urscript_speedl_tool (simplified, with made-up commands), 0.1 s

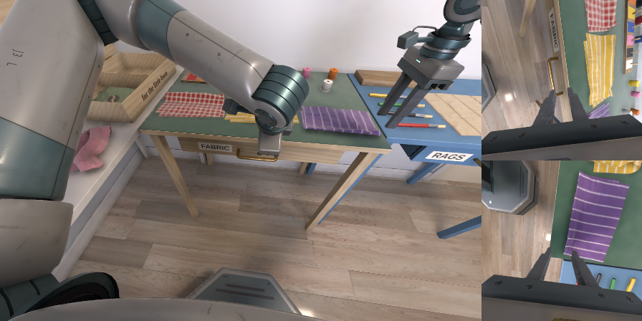R 429 308 428, 0 100 0, 12 0 99, 50. L 74 361 381, 7 85 52, 10 -53 84, 30. Base. Camera 1192, 0 76 65, 100 0 0

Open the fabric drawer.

right: speedl(in_tool([0.000, 0.000, 0.000, 0.00, 0.00, 0.00]), a=5)
right: rq_move(155)
left: speedl(in_tool([0.002, -0.080, 0.110, -0.26, -0.01, -0.01]), a=5)
left: rq_move(195)
set_base([0.000, 0.000, 0.00])
